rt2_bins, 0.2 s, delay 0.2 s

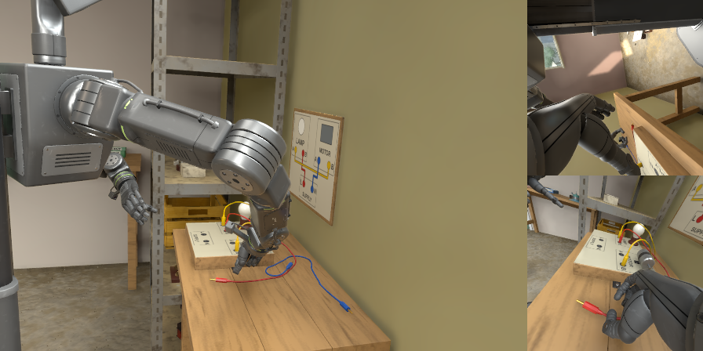R 381 -258 38, -26 31 -92, 77 63 0, 9, tips 14 24 90, 15 54 92, 5 37 62, -8 33 55, -18 33 50. L 310 40 114, 52 -63 -58, 77 64 0, 81, tips 13 10 103, 18 -89 104, 3 -90 105, -11 -90 102, -24 -88 86. Base. Camera -267 -942 492, 71 67 -21, 69 -72 7

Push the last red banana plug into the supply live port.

0 128 128 128 128 128 128 227 128 128 128 128 128 128 128 128 128 128 128 128 128 128 128 128 128 128 128 128 128 0 128 128 128 128 128 128 128 128 128 128 128 128 128 128 128 128 128 128
